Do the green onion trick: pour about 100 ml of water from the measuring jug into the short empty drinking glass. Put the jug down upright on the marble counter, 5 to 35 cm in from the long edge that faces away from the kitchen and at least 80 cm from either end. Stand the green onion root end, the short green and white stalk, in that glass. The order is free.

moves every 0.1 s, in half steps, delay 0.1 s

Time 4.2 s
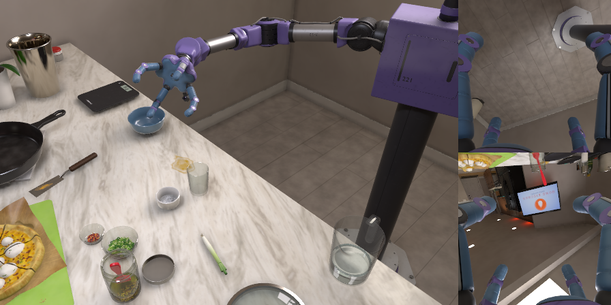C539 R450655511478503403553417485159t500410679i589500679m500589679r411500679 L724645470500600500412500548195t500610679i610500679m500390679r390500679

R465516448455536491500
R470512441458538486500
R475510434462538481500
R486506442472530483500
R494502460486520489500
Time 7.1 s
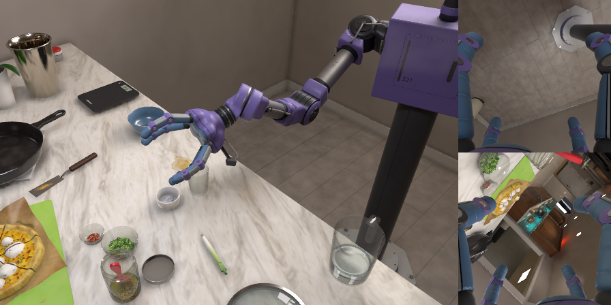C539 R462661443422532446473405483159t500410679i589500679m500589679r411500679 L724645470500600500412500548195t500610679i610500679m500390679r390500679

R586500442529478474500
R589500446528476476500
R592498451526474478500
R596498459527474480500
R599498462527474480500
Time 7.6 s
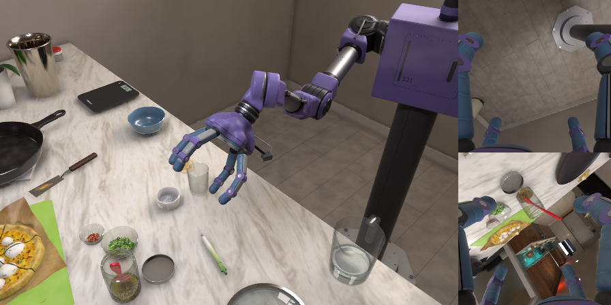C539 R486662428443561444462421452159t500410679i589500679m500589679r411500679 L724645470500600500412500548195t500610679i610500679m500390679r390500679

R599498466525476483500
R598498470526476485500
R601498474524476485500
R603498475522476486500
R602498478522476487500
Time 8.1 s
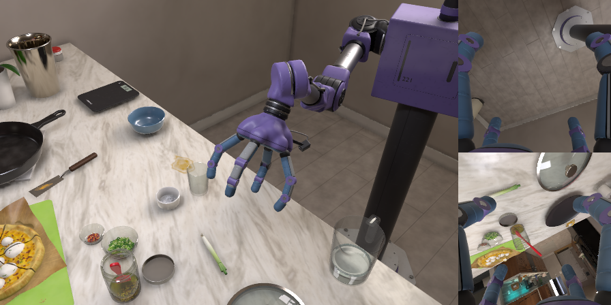C539 R514662419465580450466440427159t500410679i589500679m500589679r411500679 L724645470500600500412500548195t500610679i610500679m500390679r390500679

R602500480522476487500
R605500483520476490500
R605500485518476490500
R605500485518476490500
R604500488518476490500
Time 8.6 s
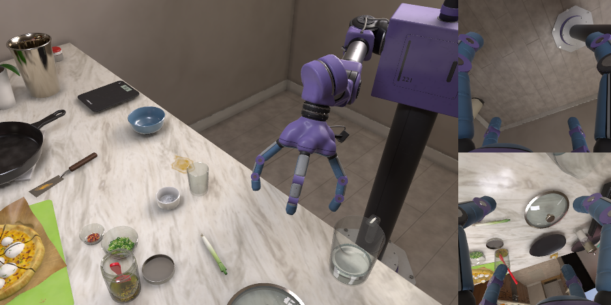C539 R543662415483590460480458412159t500410679i589500679m500589679r411500679 L724645470500600500412500548195t500610679i610500679m500390679r390500679

R606500489517478493500
R604500492515478493500
R593500494513480493500
R579500497511482494500
R561500498509486494500
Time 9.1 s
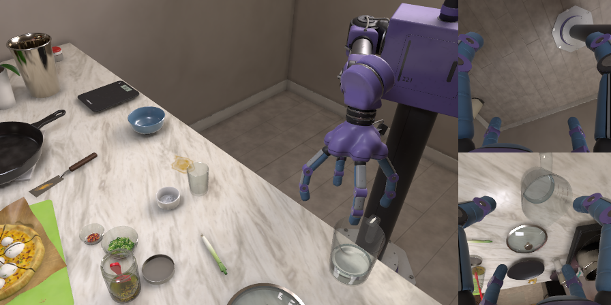C539 R571662413495596472498472404159t500410679i589500679m500589679r411500679 L724645470500600500412500548195t500610679i610500679m500390679r390500679

R545502499507490495500
R522500500
hold
hold
hold
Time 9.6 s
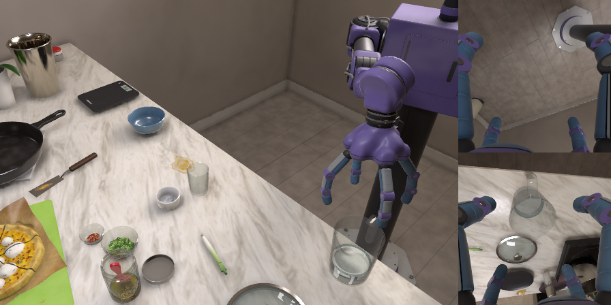C539 R581662413500597476504476403159t500410679i589500679m500589679r411500679 L724645470500600500412500548195t500610679i610500679m500390679r390500679

R497514496t500501500i499500500m500499500r501500500
R497528495500498500500t500503500
R496544491t500502500i498500500m500498500r502500500
R496554489t500500499i499500500m500499500r500500499
R498570488t500504501i494500501m500494501r506500501
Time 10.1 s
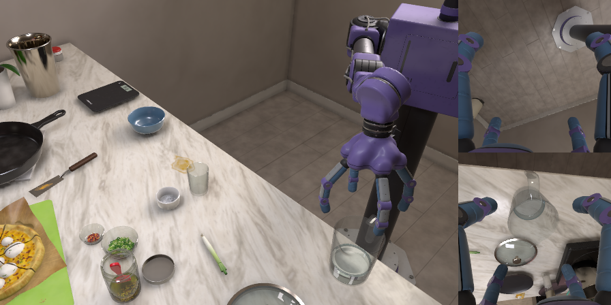C539 R580669412500597477505477403156t500412679i588500679m500588679r412500679 L724645470500600500412500548195t500610679i610500679m500390679r390500679

R497580486t500502500i497500500m500497500r503500500
R499578486t500505501i492500501m500492501r509500501
R500568488t500501499i499500499m500499499r501500499
R500556490t500503500i493500500m500493500r507500500
R500544492t500501499i501500499m500501499r499500499
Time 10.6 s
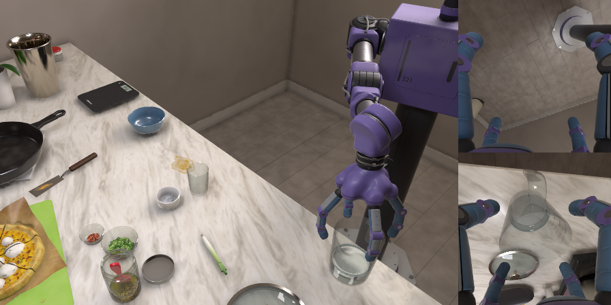C539 R580689409501597477505477403146t500417679i582500679m500582679r418500679 L724645470500600500412500548195t500610679i610500679m500390679r390500679

R501532494t500502500i496500500m500496500r504500500
R501526496t500499500i503500500m500503500r497500500
R499516496t500499500i502500500m500502500
R500506498
hold
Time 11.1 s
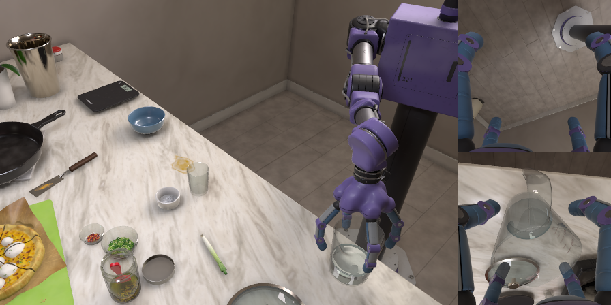C539 R580696407500597477505477403145t500417679i582500679m500582679r418500679 L724645470500600500412500548195t500610679i610500679m500390679r390500679

Rt500506500i495500500m500495500r505500500
Ri495500500m500495500
Rr505500500
Rt500502500i495500500m500495500r505500500
Ri495500500m500495500r505500500
Rt500501500i495500500m500495500r505500500
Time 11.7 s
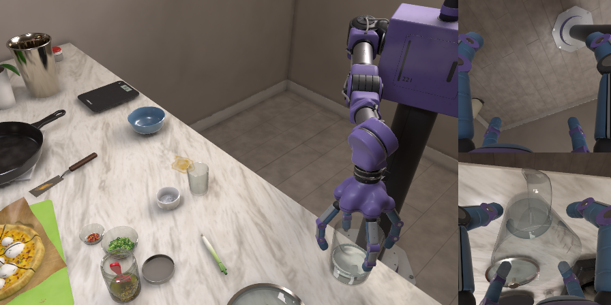C539 R580696408500597476505476403134t500423679i577500679m500577679r423500679 L724645470500600500412500548195t500610679i610500679m500390679r390500679

Rt500503500i495500500m500495500r505500500
Rt500505500i495500500m500495500r505500500
Rt500505500i495500500m500495500r505500500
Rt500505500i495500500m500495500r505500500
Rt500505500i495500500m500495500r505500500
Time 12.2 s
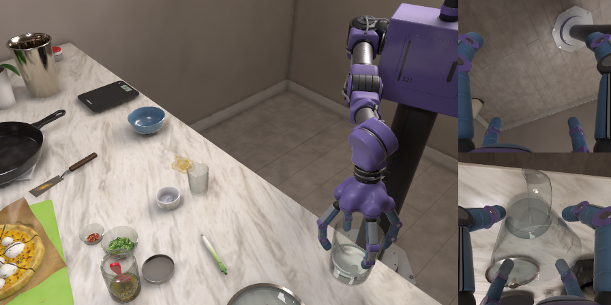C539 R580696408500597476505476403121t500428679i569500679m500569679r431500679 L724645470500600500412500548195t500610679i610500679m500390679r390500679

Rt500505500i495500500m500495500r505500500
Rt500499500i500500499m500495500r505500500
Rt500499500i501500500m500500499r505500500
Rt500505499i493500499m500494499r506500499
Rt500515498i479500497m500480496r519500496
Rt500524495i466500492m500467492r532500491
Rt500526495i463500490m500463490r536500490
Rr535500490
Rm500465490
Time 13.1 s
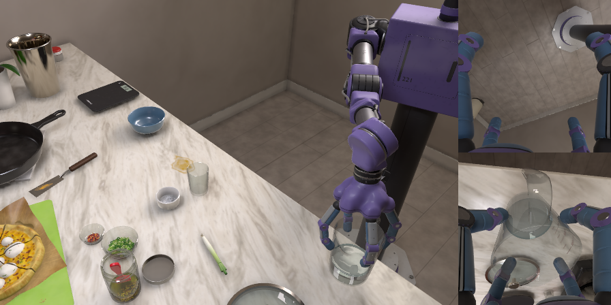C539 R580696408500597477505477403111t500433678i565500679m500563678r438500678 L724645470500600500412500548195t500610679i610500679m500390679r390500679

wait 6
R500486500
R499474504
R492464510500504500500
R483464518504510497500
R470472522505518493500
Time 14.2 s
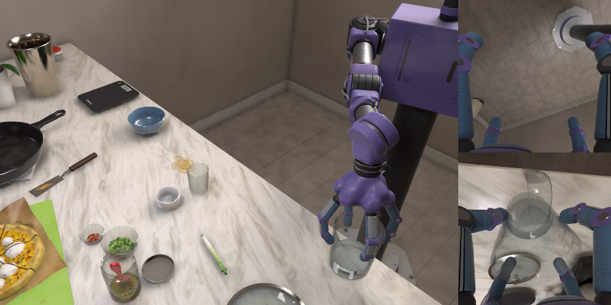C539 R579691409500597477503477403111t500433678i565500679m500563678r438500678 L724645470500600500412500548195t500610679i610500679m500390679r390500679

R457482529506524491500
R447488533508530490500
R442490536510532488500
R437492541509536486500
R431492544507538484500
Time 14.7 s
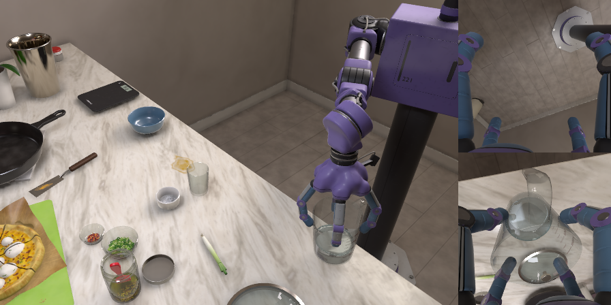C539 R566687417504599483476485404111t500433678i565500679m500563678r438500678 L724645470500600500412500548195t500610679i610500679m500390679r390500679

R430496547507540484500
R428496547507540482500
R428496547507540482500
R428496547504540481500
R430498547502538481500
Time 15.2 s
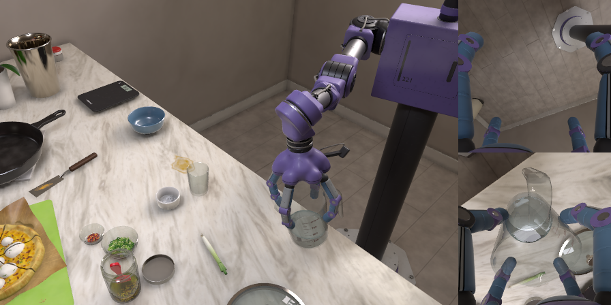C539 R547687429514598486441497420111t500433678i565500679m500563678r438500678 L724645470500600500412500548195t500610679i610500679m500390679r390500679

R430498547500538482500
R430498547500538480500
R429500545498540478500
R427498545496540480500i464498490r534501490
R427500545496538480500
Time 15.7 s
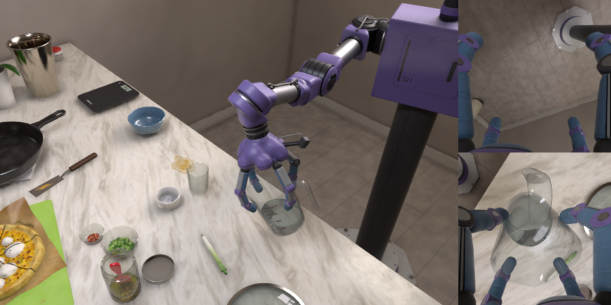C539 R528687441525594478416510447111t500433678i565500679m500563678r438500678 L724645470500600500412500548195t500610679i610500679m500390679r390500679

R427500545494538479500
R430498547492538479500
R430498547490538482500
R432498546489538484500
R435498543487536484500
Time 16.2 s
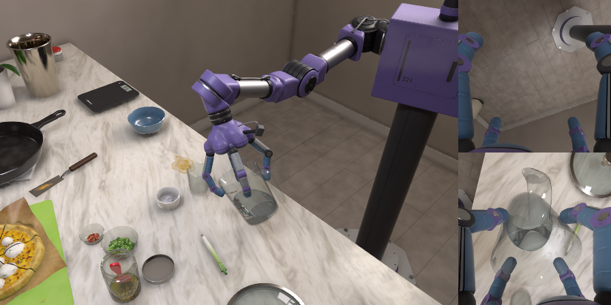C539 R509687452531587462405524478111t500433678i565500679m500563678r438500678 L724645470500600500412500548195t500610679i610500679m500390679r390500679

R441498540487532484500
R448498537489528486500
R456496533490526490500
R463496528490522492500
R468498523491518494500
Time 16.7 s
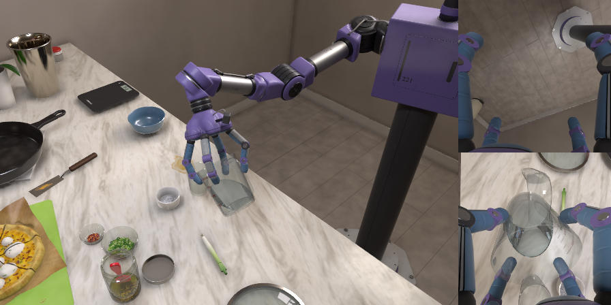C539 R495687461527579446406534502111t500433678i565500679m500563678r438500678 L724645470500600500412500548195t500610679i610500679m500390679r390500679

R473498518493514493500
R480498514495512495500
R490498510
hold
R500496500498500498500
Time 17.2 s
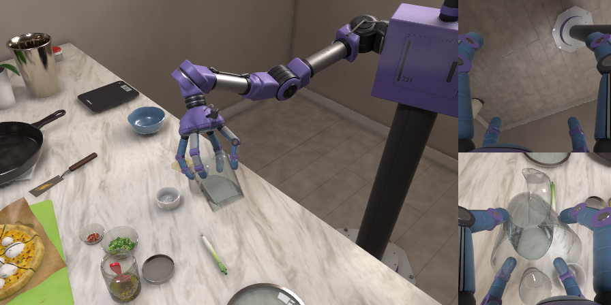C539 R489686464524576440408538510111t500433678i565500679m500563678r438500678 L724645470500600500412500548195t500610679i610500679m500390679r390500679

hold
hold
hold
R500498500498500500500
hold
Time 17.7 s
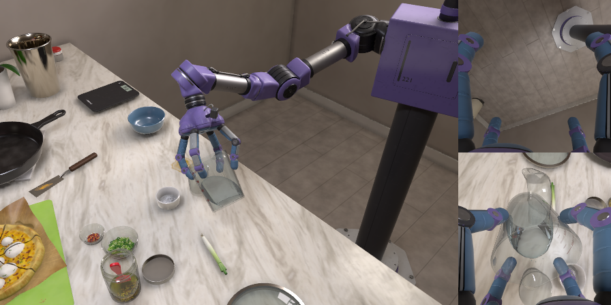C539 R489686464525576439408538510111t500433678i565500679m500563678r438500678 L724645470500600500412500548195t500610679i610500679m500390679r390500679

R500498502
hold
hold
hold
hold
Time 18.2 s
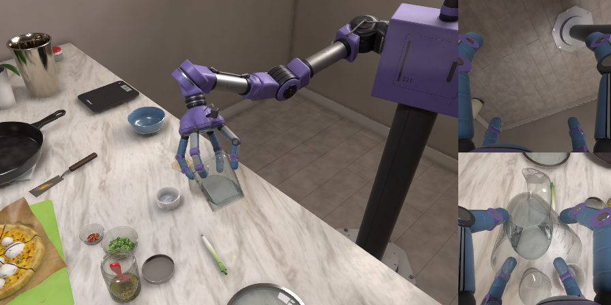C539 R489686464524576439408538510111t500433678i565500679m500563678r438500678 L724645470500600500412500548195t500610679i610500679m500390679r390500679

hold
hold
hold
hold
hold
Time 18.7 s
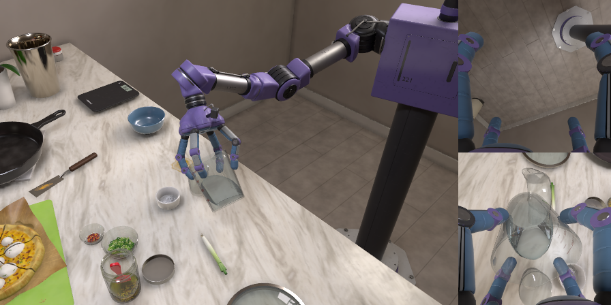C539 R489687464524576439408538510111t500433678i565500679m500563678r438500678 L724645470500600500412500548195t500610679i610500679m500390679r390500679

hold
R496496503493500495500
R493494507486500491500
R492496510486500489500
R493496507488500490500
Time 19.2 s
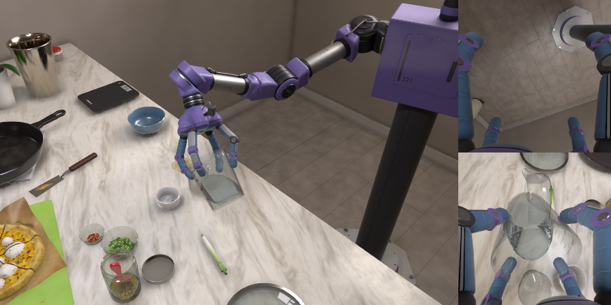C539 R488686465527571435410542508111t500433678i565500679m500563678r438500678 L724645470500600500412500548195t500610679i610500679m500390679r390500679

R495494505489500494500
R495494507491500494500
R495496507491500494500
R497498505493500495500
R499498504493500495500
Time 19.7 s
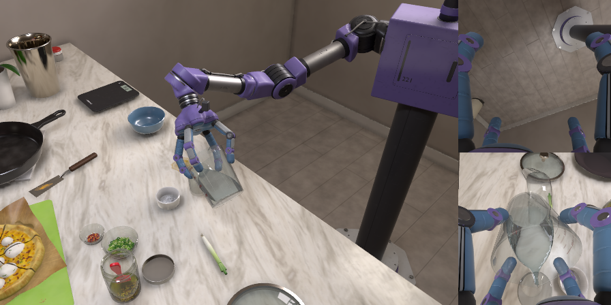C539 R487685466531564430412548504111t500433678i565500679m500563678r438500678 L724645470500600500412500548195t500610679i610500679m500390679r390500679

R498494502493500495500
R498494502493500495500
R499494504493500495500
R497496505493500495500
R496494503493500495500
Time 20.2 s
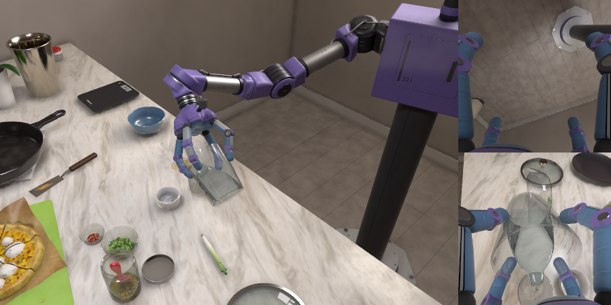C539 R487684467534559426414551501110t500433678i565500679m500563678r438500678 L724645470500600500412500548195t500610679i610500679m500390679r390500679

R498496502493500495500
R499494504493500495500
R499496504493500495500
R499496504493500495500
hold
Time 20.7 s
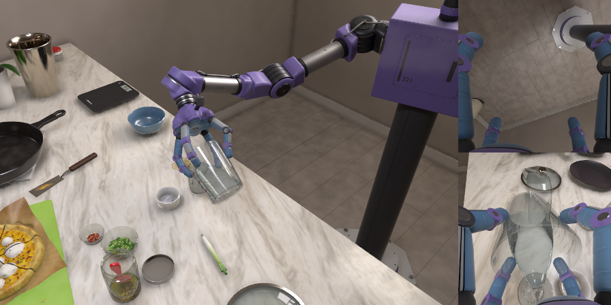C539 R486683467536553423416554499110t500433678i565500679m500563678r438500678 L724645470500600500412500548195t500610679i610500679m500390679r390500679

R498496502498500498500
R500496500498500498500
R500498500
hold
hold
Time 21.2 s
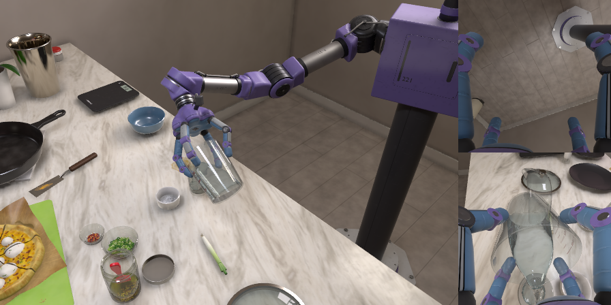C539 R486683468537552423417555498110t500433678i565500679m500563678r438500678 L724645470500600500412500548195t500610679i610500679m500390679r390500679

hold
hold
hold
hold
hold
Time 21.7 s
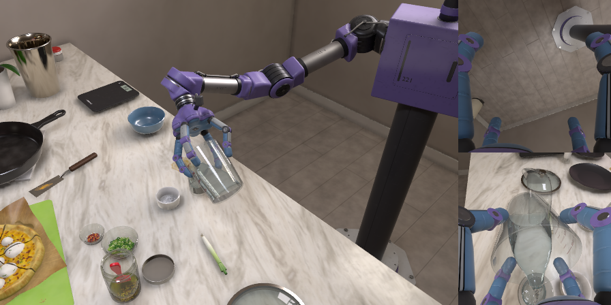C539 R486683468536552423417555498110t500433678i565500679m500563678r438500678 L724645470500600500412500548195t500610679i610500679m500390679r390500679

hold
R500498500502500500500
R502500498502500502500m499465491r534499491
R504502497505500505500
R504504497509500506500
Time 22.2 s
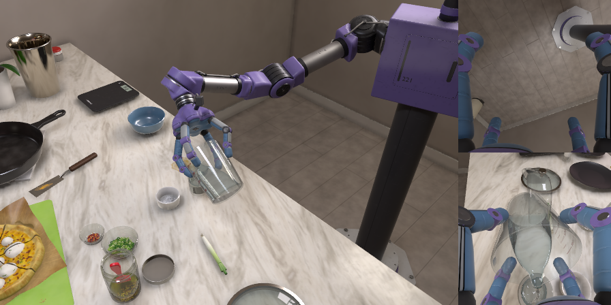C539 R486683467536554424416554499110t500433678i565500679m500563678r438500678 L724645470500600500412500548195t500610679i610500679m500390679r390500679

R503504495512500508500
R505504493512500508500
R506504491514500509500
R506500491516500511500
R508500490517500513500
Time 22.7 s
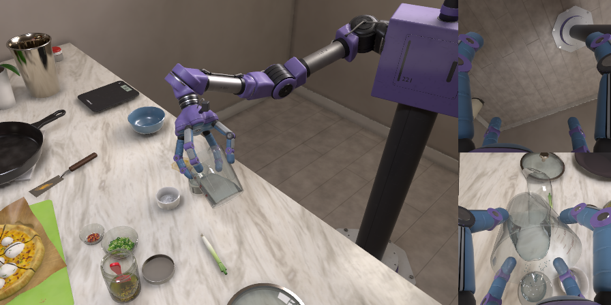C539 R487685466531566431412547505110t500433678i565501679m499563678r438500678 L724645470500600500412500548195t500610679i610500679m500390679r390500679

R508500490514500511500
R505500493512500508500
R503500495507500505500
hold
Rr534501491
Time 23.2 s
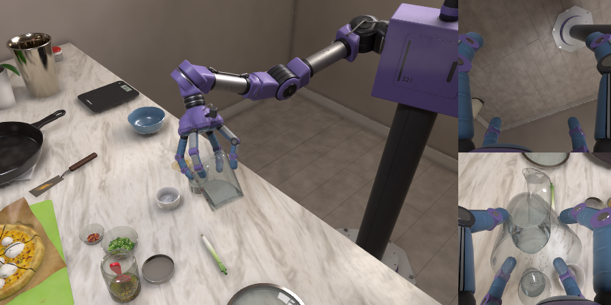C539 R489686464525575439408538510110t500433678i565500679m499563678r438500678 L724645470500600500412500548195t500610679i610500679m500390679r390500679

hold
hold
hold
R509498494502496502500
R521496484505492505500
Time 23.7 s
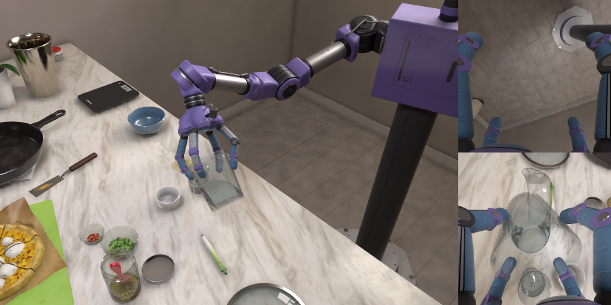C539 R489687464525575439408538510110t500433678i565500679m499563678r438500678 L724645470500600500412500548195t500610679i610500679m500390679r390500679

R535496471507490507500
R542498465512488508500
R551498459514484511500
R562496451515480515500
R573498445518476517500m501465491
